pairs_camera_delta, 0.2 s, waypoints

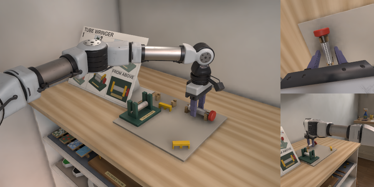R 217 64 898, 4 88 48, -67 37 -64, 46. Base. Camera 520, -3 -88 -47

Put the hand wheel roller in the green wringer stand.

position x=+0 y=+0 z=+0 grip=-40 | base forward=+0 left=+0 turn_left=+0.0
